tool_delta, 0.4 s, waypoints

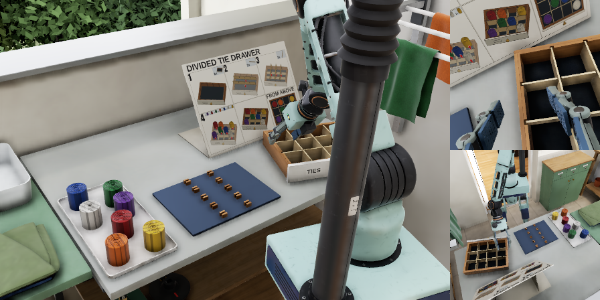R 187 716 1281, -23 78 58, 93 0 37, 68. Base. Camera 816, 1 51 86, 100 -1 0

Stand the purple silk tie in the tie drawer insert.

R481356484516500480500 B500500500
